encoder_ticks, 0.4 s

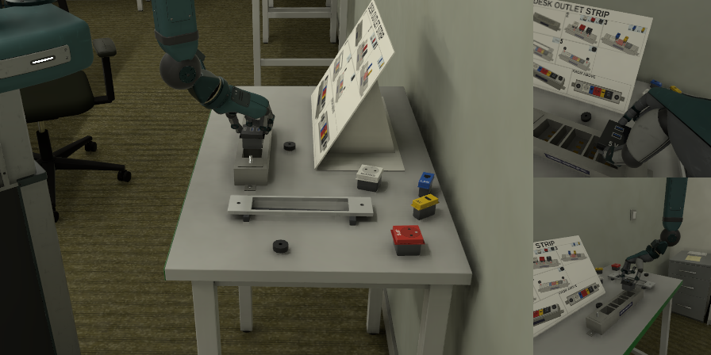R joints -80 62 116 -45 45, 114 526 951, -37 35 -86, 69 72 0, 25, tips 15 17 124, 14 72 125, 6 43 64. Torso joints 865. Base. Camera 1156 -211 1536, -71 52 -48, 60 80 -2
1134,2753,3369,1539,2557,25,15,17,124,14,72,125,6,43,64,865,0,0,2048

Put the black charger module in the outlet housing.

1128,2761,3363,1540,2560,11,15,24,123,15,65,124,6,44,63,865,0,0,2048
